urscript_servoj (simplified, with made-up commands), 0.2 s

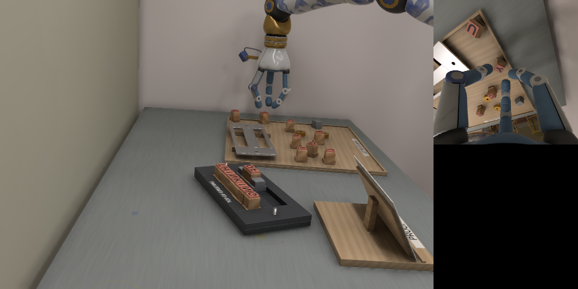R joints 30 64 -31 47 29 75 97, 529 -417 64, 0 1 -100, -87 -50 0, 25, tips 0 -34 147, 12 7 146, -12 7 147. Torso joints 541. Base. Camera 695 803 347, -2 -95 -32, -100 0 6
servoj([0.5254, 1.1147, -0.5358, 0.8275, 0.5006, 1.3089, 1.6908])
rq_move(210)
set_thumb([0.000, -0.034, 0.147])
set_index([0.012, 0.007, 0.146])
set_middle([-0.012, 0.007, 0.147])
set_torso([0.541])
set_base([0.000, 0.000, 0.0000])

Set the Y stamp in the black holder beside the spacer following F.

servoj([0.5244, 1.1144, -0.5365, 0.8306, 0.5005, 1.3040, 1.6918])
set_thumb([0.000, -0.035, 0.146])
set_index([0.013, 0.007, 0.146])
set_middle([-0.012, 0.006, 0.146])
set_base([0.000, 0.000, -0.0001])
